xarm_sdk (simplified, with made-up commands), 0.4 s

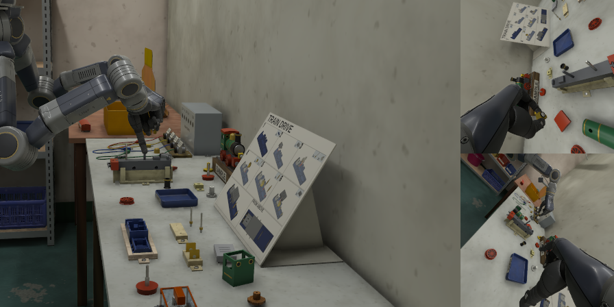R 471 -216 201, 30 14 -94, 21 96 21, 72, tips 15 -12 123, 15 106 124, 6 43 74, -10 40 67, -21 39 60. L 554 205 161, 29 20 -94, -57 82 0, 2, tips 15 -34 124, 16 -57 125, 7 -45 63, -10 -43 56, -22 -41 51. Base. Camera 269 -1730 517, 27 94 -22, 96 -27 5
right.set_servo_cartesian([470.8, -216.4, 201.0, 167.5, 14.8, 164.5])
right.set_gripper_position(635)
right.move_thumb(15.1, -12.3, 123.0)
right.move_index(15.4, 105.5, 123.8)
right.move_middle(6.0, 43.3, 73.9)
right.move_ring(-10.1, 40.1, 66.6)
right.move_little(-21.1, 39.0, 59.8)
left.set_servo_cartesian([554.1, 205.1, 160.9, -179.9, 20.4, -145.5])
left.set_gripper_position(21)
left.move_thumb(15.0, -33.5, 123.9)
left.move_index(15.9, -57.0, 125.5)
left.move_middle(6.6, -44.7, 63.0)
left.move_ring(-10.2, -42.6, 55.8)
left.move_little(-21.7, -41.4, 51.3)
base.move(0.0, 0.0, 0.0)

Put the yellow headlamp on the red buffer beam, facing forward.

right.set_servo_cartesian([470.6, -216.4, 201.2, 167.4, 14.8, 164.4])
right.set_gripper_position(634)
right.move_thumb(14.9, -12.0, 123.1)
right.move_index(15.7, 105.7, 124.2)
right.move_middle(6.0, 43.3, 73.8)
right.move_ring(-10.2, 40.4, 66.5)
right.move_little(-20.8, 39.0, 59.8)
left.set_servo_cartesian([465.4, 138.4, 162.4, -180.3, 19.8, -163.6])
left.set_gripper_position(0)
left.move_thumb(19.4, -60.6, 112.9)
left.move_index(21.7, -29.1, 111.6)
left.move_middle(6.6, -44.7, 62.8)
left.move_ring(-10.5, -42.1, 56.2)
left.move_little(-21.0, -40.6, 51.6)
base.move(0.1, 0.1, 0.0)
